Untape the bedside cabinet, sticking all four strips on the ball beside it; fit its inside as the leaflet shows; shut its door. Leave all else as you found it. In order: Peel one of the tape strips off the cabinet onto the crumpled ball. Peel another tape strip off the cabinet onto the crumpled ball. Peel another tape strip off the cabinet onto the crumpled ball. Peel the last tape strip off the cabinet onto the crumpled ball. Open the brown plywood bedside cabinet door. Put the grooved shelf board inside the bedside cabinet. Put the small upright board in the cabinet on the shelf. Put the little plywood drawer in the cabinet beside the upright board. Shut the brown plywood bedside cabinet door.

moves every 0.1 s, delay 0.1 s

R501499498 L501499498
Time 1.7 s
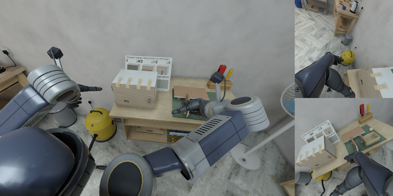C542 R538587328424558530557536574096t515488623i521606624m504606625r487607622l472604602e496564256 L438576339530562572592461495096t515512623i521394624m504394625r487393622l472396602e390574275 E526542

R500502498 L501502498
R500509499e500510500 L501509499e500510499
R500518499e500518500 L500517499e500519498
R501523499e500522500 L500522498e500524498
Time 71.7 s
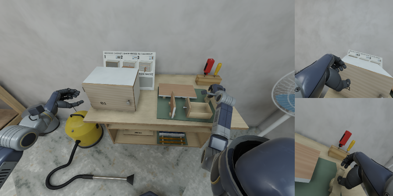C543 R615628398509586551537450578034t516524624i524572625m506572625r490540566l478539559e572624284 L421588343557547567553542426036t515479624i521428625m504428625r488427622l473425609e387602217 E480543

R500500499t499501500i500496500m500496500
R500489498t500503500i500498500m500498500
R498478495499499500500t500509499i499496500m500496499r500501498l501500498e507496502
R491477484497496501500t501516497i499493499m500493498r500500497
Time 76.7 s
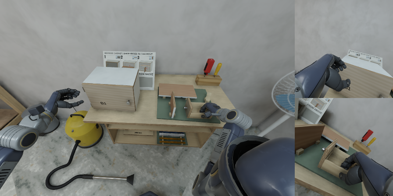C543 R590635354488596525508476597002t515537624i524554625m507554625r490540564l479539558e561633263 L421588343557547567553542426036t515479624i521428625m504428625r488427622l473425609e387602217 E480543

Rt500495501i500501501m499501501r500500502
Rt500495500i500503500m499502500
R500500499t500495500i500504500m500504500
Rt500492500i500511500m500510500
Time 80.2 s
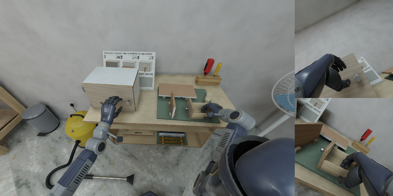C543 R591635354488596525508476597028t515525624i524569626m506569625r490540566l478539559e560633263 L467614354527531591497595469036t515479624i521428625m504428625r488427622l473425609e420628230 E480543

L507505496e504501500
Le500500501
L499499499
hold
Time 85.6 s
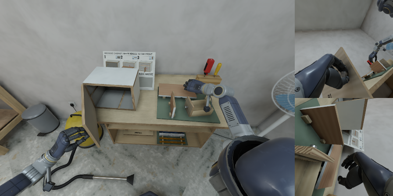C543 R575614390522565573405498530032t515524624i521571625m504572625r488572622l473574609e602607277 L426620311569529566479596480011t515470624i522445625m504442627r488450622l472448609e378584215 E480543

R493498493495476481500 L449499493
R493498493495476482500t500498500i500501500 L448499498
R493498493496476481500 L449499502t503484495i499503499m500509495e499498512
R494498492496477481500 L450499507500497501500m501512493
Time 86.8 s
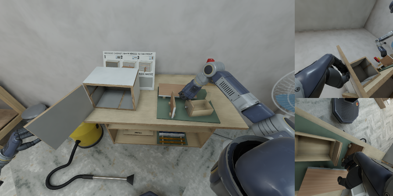C543 R566613380501565576454568443034t515523624i521571625m504572625r488572622l473574609e608580293 L381619314567529568480596479007t520465623i521445625m505441627r488450622l472448609e381588231 E480543

R495505501497484484500
R497509507496488486500
R499513513494492487500
R501517517493495489500
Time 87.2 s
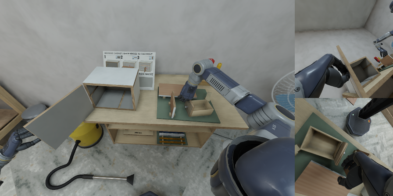C543 R564617383501570571486571431034t515523624i521571625m504572625r488572622l473574609e603573303 L380619314567529568480596479007t520464623i520445625m504441627r488450622l472448609e381588231 E480543

R502516519494498492500
R502511513496500495500
R500505505498500498500
R500501501
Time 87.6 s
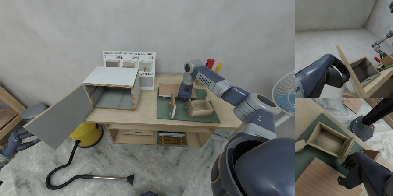C543 R565623389506575566493567426034t515523624i521571625m504572625r488572622l473574609e597572309 L380619313567529568480596479007t520464623i520445625m504441627r488450622l472448609e381588230 E480543

hold
hold
hold
R499510503501500500500
R498521507503500499500
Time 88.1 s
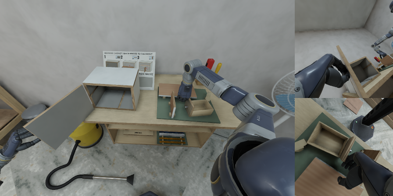C543 R565623389506574567493567426034t515523624i521571625m504572625r488572622l473574609e596572310 L380619314567529568480596479007t520464623i520445625m504441627r488450622l472448609e381588230 E480543

R498524509503501499500e494509502
R499519510504501500500e494505504
R500514511505500500500e495507502
R501510512506500499500e496507501
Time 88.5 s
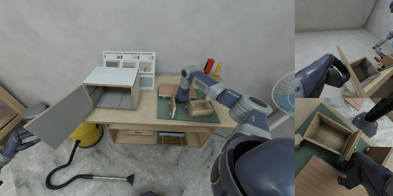C543 R564632393507571570493570429034t515523624i521571625m504572625r488572622l473574609e594576311 L380619313567529568480596479007t520464623i520445625m504441627r488450622l472448609e381588230 E480543

R501507513508500499500
R502505513510500499500
R502504513513500499500 Lt495491496
R501502512515500499500t500504500i500496500m500496500r500496500l500496500
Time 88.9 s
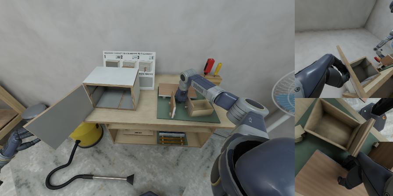C543 R565635400508561579494579439034t515523624i521571625m504572625r488572622l473574609e594579309 L380619313567529568480596479007t520464623i520445625m504441627r488450622l472448609e381588230 E480543

R501501507512500499500i500495500m500495500r500495500
R500501501509499499500t500504500i500495500m500495500r500495500l500495500
R500501498507499499500t500504500i500495500m500495500r500495500l500495500
R500500498507500499500i500495500m500495500r500495500l500495500
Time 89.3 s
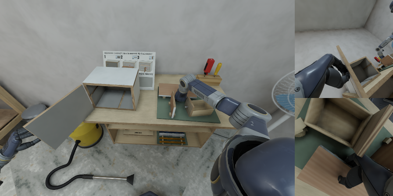C543 R565636403508547588496588454025t515527624i521566625m504567625r488567622l473570609e597583306 L380619314567529568480596479007t520465623i520445625m504441627r488450622l472448609e381588230 E480543

R501501499507500500500t500503500i500495500m500495500r500495500l500495500
R500501499506500500500t500504500i500495500m500495500r500495500l500495500
R500500499504500500500i500495500m500495500r500495500l500495500
Rt500504500i500495500m500495500r500495500l500499500
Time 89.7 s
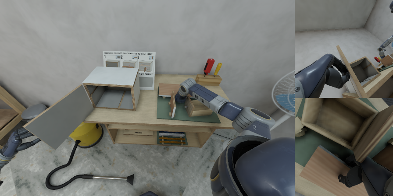C543 R565636403509538592496592462015t515531624i521560626m504561625r488561622l472564610e599585303 L380619314567529568480596479007t520465623i520445625m504441627r488450622l472448609e381588230 E480543

Rt500504500i500494500m500495500r500495500
Rt500499500i500494500m500497500r500500499
Ri500494500m500500499r500500499
R500499499t500507498i500497499m500498499r500498499l500499500 Lt494490497
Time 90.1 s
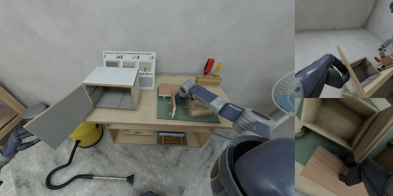C543 R565636403508537592497593463010t515530625i521555626m504557626r487558622l472564609e599585303 L380619314567529568480596479007t520465623i520445625m504441627r488450622l472448609e381588230 E480543

R500498499501500500500t501517495i500495497m500496498r500499500
R500491498508500499500t501518495l500498500
R499483497516500498500t501517495i499494497m500494497r501497499
R500478498519500498500t502516495i499492497m500492497r501496498e510506484
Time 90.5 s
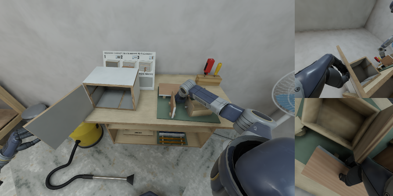C543 R565634403509533594497594467006t515534624i521554625m504558626r487559622l472563610e600585301 L380619313567529568480596479007t520465623i520445625m504441627r488450622l472448609e381588230 E480543

R501475501520500498500t502517494i499490496m500491496l500498500e508507485
R504470508521500498500t502520492
R507464514521500499500r500499500
R509460517518499499500l500498499
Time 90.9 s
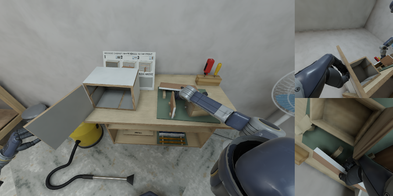C543 R566621406509500600501600500005t515534624i521553625m503557625r488556620l473560609e603590294 L380619314567529568480596479007t520465623i520445625m504441627r488450622l472448609e381588230 E480543

R509462517515499498500
R507463513512500498500
R502467504508500499500
R492477485504501500500
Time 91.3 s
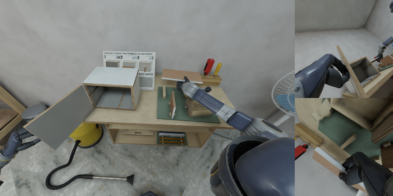C543 R569604412508480598503598520005t515535624i521553625m503557625r488557621l473559608e604588295 L380619313567529568480596479007t520465623i520445625m504441627r488450622l472448609e381588230 E480543

R484488466502502500500
R477494455502502500500
R475496451502502500500
R474498450502503500500
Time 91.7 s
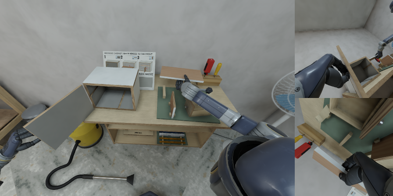C543 R562599398510478597504597522005t515535624i521553625m503557625r488557621l473559608e606593289 L380619314567529568480596479007t520465623i520445625m504441627r488450622l472448609e381588230 E480543

R474498451
R474498451501502500500
R474498451501503500500
R474501451502502500500
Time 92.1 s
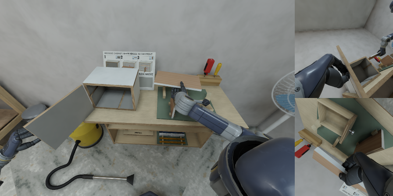C543 R552599379513477596504597523005t515535624i521553625m503557625r488557621l473559608e604598285 L380619314567529568480596479007t520465623i520445625m504441627r488450622l472448609e381588230 E480543

R474504452
R474509453501499500500
R473513455501497500500
R473517456501495500500
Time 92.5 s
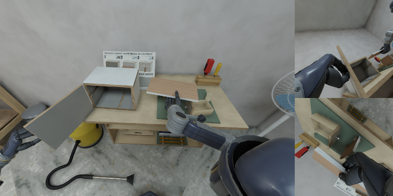C543 R541600359513475596505597524005t515535624i521553625m503557625r488557621l473559608e600605284 L380619314567529568480596479007t519465623i520445625m504441627r488450622l472448609e381588231 E480543

R472519456500494500500
R471519458500495500500
R468518463500495500500
R462515473500494500500e468523506
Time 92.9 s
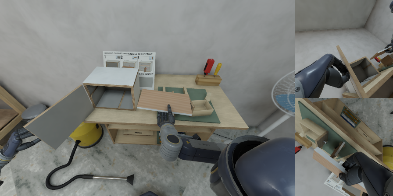C543 R527609339505475597503597525005t515535624i521553625m503557625r488557621l473559608e592611286 L380619314567529568480596479007t519465623i520445625m504441627r488450622l472448609e381588231 E480543

R456512483500494500500m501491496e460528502
R451509492500495500500e455529497
R448508498500495500500e453526493
R447507500500494500500e453522489
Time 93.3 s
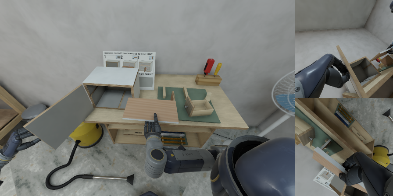C543 R507614333497476597501597524005t515535624i521553625m504557625r488557621l473559608e573623285 L380619314567529568480596479007t520465623i520445625m504441627r488450622l472448609e381588231 E480543

R448506500500494501500e455518490
R451505501500495501500e457513491
R455505502500496500500e460507498
R457504503500498500500e460496515
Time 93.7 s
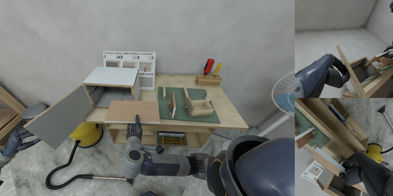C543 R488617333492477597499597523005t515535624i521553625m504557625r488557621l473559608e558629281 L381619314567529568480596479007t520465623i520445625m504441627r488450622l472448609e381588231 E480543

R457501504500501501500 Lt493490496
R455498506500504501500
R454497507500507501500
R455496507501509501500
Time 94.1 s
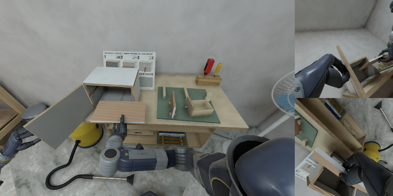C543 R466618336495478597500597522005t515535624i521553625m504557625r488557621l473559608e532622293 L381619314567529568480596479007t520465623i520445625m504441627r488450622l472448609e381588230 E480543

R458496507501509501500
R466496505500507501500
R481497503500504501500
R494498501
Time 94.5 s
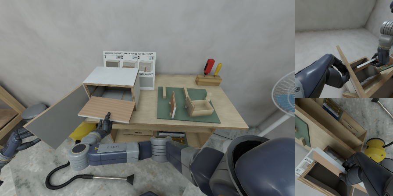C543 R451617338508477597502597522005t515535624i521553625m504557625r488557621l473559608e516614294 L381619314567529569480596479007t520465623i520445625m504441627r488450622l472448609e382588230 E480543

hold
hold
hold
hold
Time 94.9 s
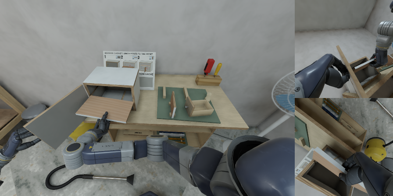C543 R449617339509478597502597522005t515535624i521553625m504557625r488557621l473559608e514613294 L381619314567529569480596479007t520465623i520445625m504441627r488450622l472448609e382588230 E480543

R501500503501498499500
R501500506502496498500
R502500507502494498500
R502501506502495499500
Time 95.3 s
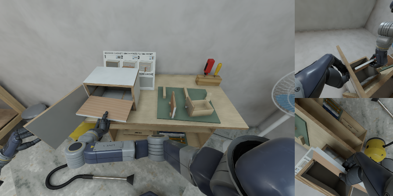C543 R449617340504476597504597524005t515535624i521553625m504557625r488557621l473559608e517613295 L381619314567529569480596479007t520465623i520445625m504441627r488450622l472448609e382588230 E480543

R501500507501497499500
R501499508
R502498508 Lt492491497
R503499508i499492497
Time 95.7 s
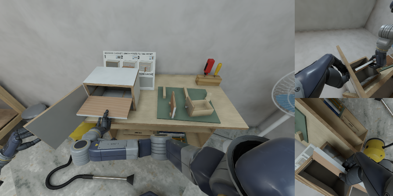C543 R449618344500476597504597524005t515535624i521553625m504557625r488557621l473559608e518614296 L381619314567529569480596479007t520465623i520445625m504441627r488450622l472448609e382588230 E480543

R502499508
R502499508
hold
hold
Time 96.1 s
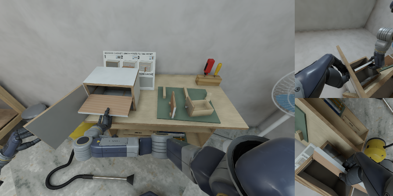C543 R449618347500476597504597524005t515535624i520553625m504557625r488557621l473559608e519613297 L381619314567529569480596479008t520465623i520445625m504441627r488450622l472448609e382588230 E480543

hold
hold
R502499513
R503499526
R504498532
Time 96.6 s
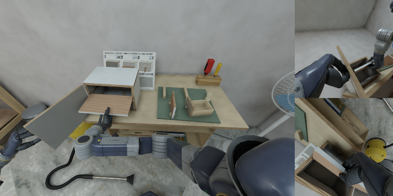C543 R449618349500476597504597524005t515535624i520553625m504557625r488557621l473559608e519613298 L381619314567529569480596479008t520465623i520445625m504441627r488450622l472448609e382588230 E480543

R504498531
R505498531
R504499530
R504499530
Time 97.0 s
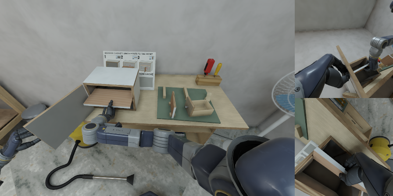C543 R451618363500476597504597524005t515535624i520553625m504557625r488557621l473559608e521611301 L381619314567529569480596479008t520465623i520445625m504441627r488450622l472448609e382588230 E480543

R504498530
R504499531
R504498531t501521492m501490495r499499500
R504499530
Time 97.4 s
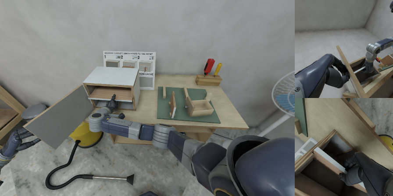C543 R452618379500476597504597524005t515535624i520553625m504557625r488557621l473559608e521606305 L381619314567529569480596479008t520465623i520445625m504441627r488450622l472448609e382588230 E480543

R504498528
R504498522
R503498516
R502499511
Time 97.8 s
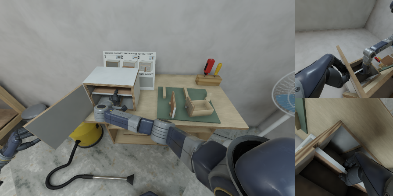C543 R453618389500476597504597524005t515535624i520553625m504557625r487557621l473559608e520603307 L381619314567529569480596479008t520465623i520445625m504441627r488450622l472448609e382588230 E480543

R502499508
hold
R502498502
hold
